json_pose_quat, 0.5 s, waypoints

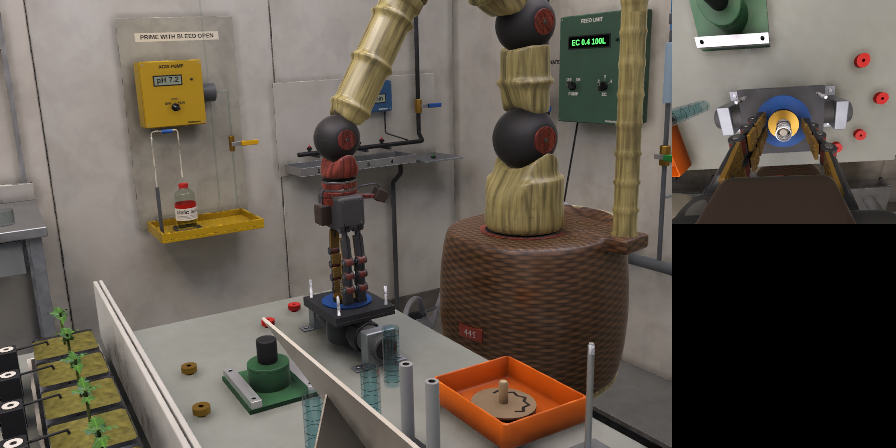R 447 -86 112, -1 0 -100, -21 -98 0, 57. Camera 1183 867 513, -59 -78 -23, -79 61 -5
{"arm": {"position": [0.447, -0.086, 0.112], "rotation": [0.001, 0.995, -0.104, -0.005], "gripper": 0.057}}

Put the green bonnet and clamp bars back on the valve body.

{"arm": {"position": [0.447, -0.086, 0.131], "gripper": 0.064}}
